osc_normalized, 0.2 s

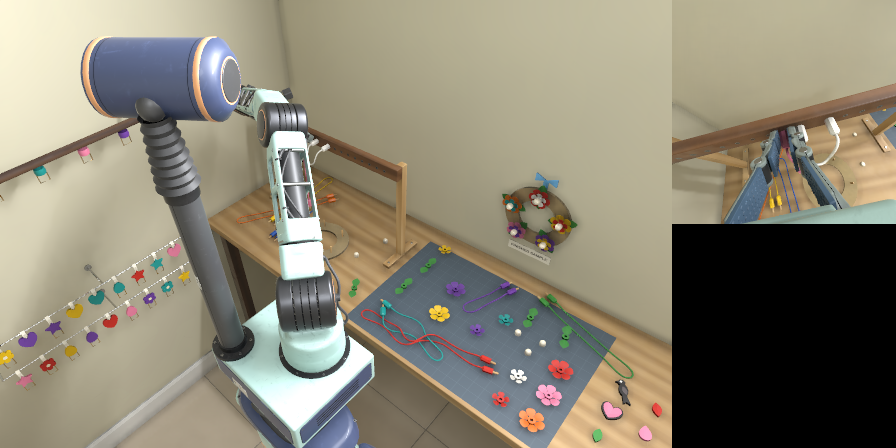R 516 554 352, 70 1 -72, 2 -100 0, 15. Base. Camera -324 -507 1123, 50 57 -65, 71 -70 -7

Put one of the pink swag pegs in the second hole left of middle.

[-0.021, 0.001, 0.005, 0.006, 0.010, 0.001, 0.58, 0.000, 0.000, 0.000]
